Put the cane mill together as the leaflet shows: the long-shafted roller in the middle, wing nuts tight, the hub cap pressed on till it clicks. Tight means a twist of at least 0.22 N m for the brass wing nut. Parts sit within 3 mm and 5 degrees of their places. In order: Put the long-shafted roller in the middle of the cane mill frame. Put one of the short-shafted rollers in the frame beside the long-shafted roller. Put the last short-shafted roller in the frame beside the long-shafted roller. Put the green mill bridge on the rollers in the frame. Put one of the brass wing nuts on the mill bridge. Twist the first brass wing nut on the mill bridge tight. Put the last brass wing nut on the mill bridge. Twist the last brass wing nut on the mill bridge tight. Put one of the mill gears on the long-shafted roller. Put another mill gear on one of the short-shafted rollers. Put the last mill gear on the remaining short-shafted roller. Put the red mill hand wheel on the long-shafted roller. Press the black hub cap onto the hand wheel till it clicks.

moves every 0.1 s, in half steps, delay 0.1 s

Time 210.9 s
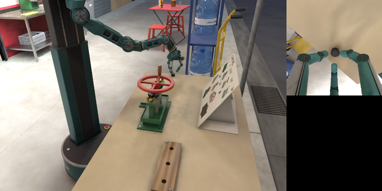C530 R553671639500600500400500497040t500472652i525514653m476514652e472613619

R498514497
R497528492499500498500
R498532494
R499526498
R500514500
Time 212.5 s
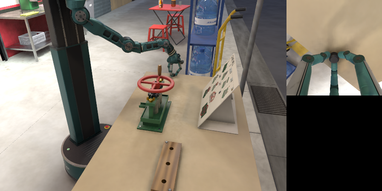C530 R553677637500600499400500497025t500479653i518510653m482510653e472613618

Rt500514493i482490490m518490490
Rt500518491i478487486m522487486
hold
Ri479488487m521488487
hold
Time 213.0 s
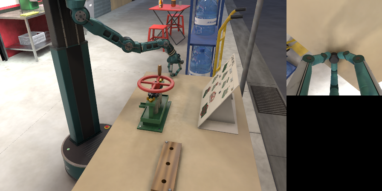C530 R553677637500600499400500497021t500481652i516509652m484509652e472613618

hold
R499486498502502499500
R498470494502506499500
R494462475500512500500
R489460451498520501500
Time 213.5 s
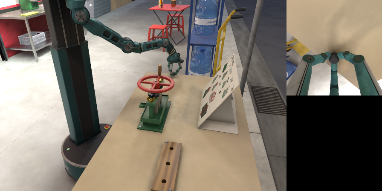C530 R552674637501600500400501499021t500481652i516509652m484509652e471615618

R483450426500526503500
R481436410501528502500
R478428399500528500500
R477424398498528501500
R480422398498528501500
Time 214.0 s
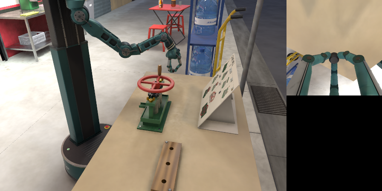C530 R548659618501600500402501521021t500481652i516509652m484509652e468620610

R481420400498526501500
R481420400500526503500
R480420398500526503500
R480422398498526501500
R478422397498526501500
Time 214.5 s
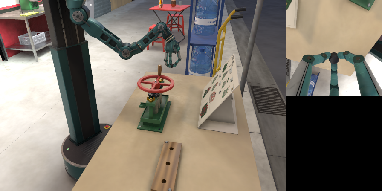C530 R543641594501600500409501542021t500481652i516509652m484509652e471618599

R477426395500526503500
R476428396500528503500
R473432396498528501500
R470436393498528501500
R465444389498528501500
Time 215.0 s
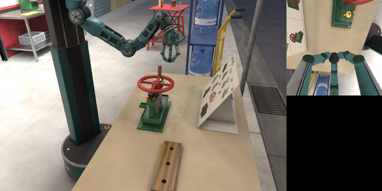C530 R536619564500600500424500565021t500481652i516509652m484509652e477609584

R461452387498530501500
R457464385498530501500
R453476386498532501500
R447500388497532500500
R447522395497532500500
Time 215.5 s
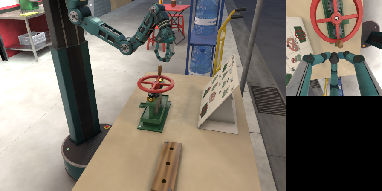C530 R525608533499600499445500584021t500481652i516509652m484509652e476600567

R453548416498528501500
R466560441498522501500
R480556470498514501500
R493538490499508498500
R500520500
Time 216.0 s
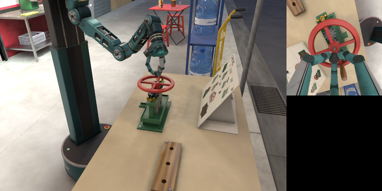C530 R514619514498600499465501594021t500481652i516509652m484509652e468606558

hold
R500500500
hold
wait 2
R499500498498500501500
R495500496497500502500
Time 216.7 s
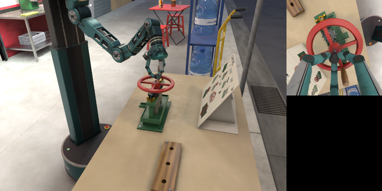C530 R514622514499600498466501594021t500481652i516509652m484509652e467608559

R492500493495500504500
R492502493494500502500
R494506495
R496510498498500501500
R500512500
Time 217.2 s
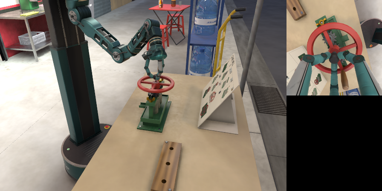C530 R513622512497600495466504594021t500481652i516509652m484509652e466609559

R501512502
R500512500
R500510500
R500512500
R500512500
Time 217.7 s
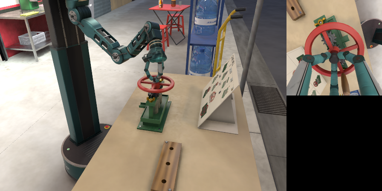C530 R512625512497600494466504594021t500481652i516509652m484509652e466610560

R500510500
R498506501
hold
R500506500
hold
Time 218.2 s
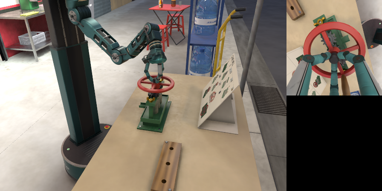C530 R512627512497600494466505594021t500481652i516509652m484509652e465611561

R500506500
R500510500
R500516500
R500520500
R500522500i479489488m520489489
R500522500
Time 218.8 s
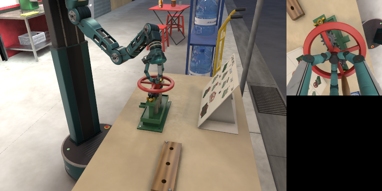C530 R512627512498600494467505594021t500481652i516509651m484509651e465612561

R501524502
Ri480489488
R501520502
R500512500
R500504500
R501500502
R501496502
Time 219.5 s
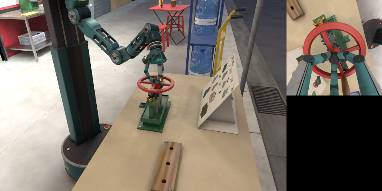C530 R512627512497600494466505594021t500481652i516509651m484509651e465611560

hold
Rm521488488
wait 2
R500496500t500511495i486492493m514492493
Rt500503499i497498499m503498499
R500494500t500499500i501500500m499500500
Rt500499500
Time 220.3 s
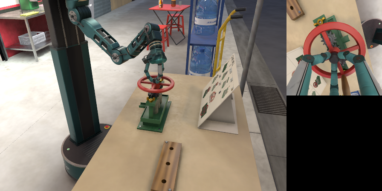C530 R512627512497600494466504594023t500480652i517510652m483510652e465611560

Rt500499499i501501499m499501499
Rt500498499i501501499m499501499
Rt500494500i504503500m495503500
Ri505503500
hold
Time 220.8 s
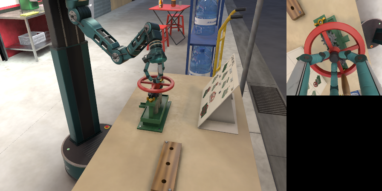C530 R513626512497600494466504594032t500475652i521512652m479512652e465611560

R498496501t500498500i503502500m497502500
R498480501t500493500i506504500m493504500
R500464500498500497500t500488500i511506500m489506500
R496468498488500484500t500484500i514508500m486508500
R489484498476502468500t500485500i513508500m487508500
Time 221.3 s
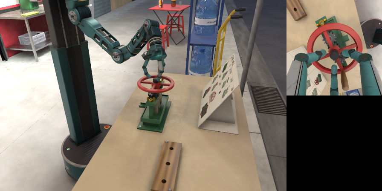C530 R513621512499600493467507594055t500464652i531518652m469518652e466609560

R482496499464502452500t500491500
R476498498457502442500
R472500496454502437500
R469498495455502439500
R461496491458502446500
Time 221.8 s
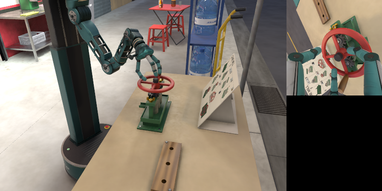C530 R508619510543581459483552584079t500452652i541524652m459524652e449630570

R449490485464506457500
R425482473475512476500
R403474462490520493500
R390470455497526500500
R386472453500528500500
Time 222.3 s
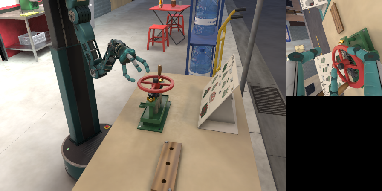C530 R489614503554557438506571570079t500452652i542524652m458524652e427643581

R388478453501532502500
R395482456500534503500
R418488466501524502500
R443494477503514498500
R473498487
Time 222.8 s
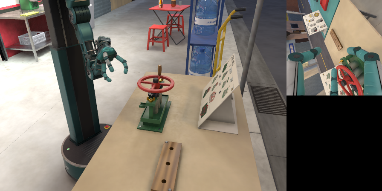C530 R463609492538557427522571567079t500452652i542524652m458524652e423642577

R492500496
hold
hold
hold
hold
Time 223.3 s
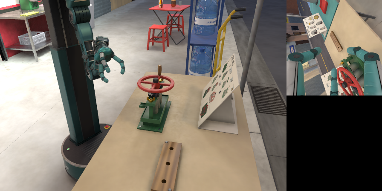C530 R461609491537557427524570567079t500452652i542524652m458524652e422642576

hold
hold
hold
hold
hold
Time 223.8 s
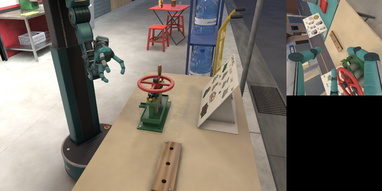C530 R461609491537557427524570567079t500452652i542524652m458524652e422642576

done
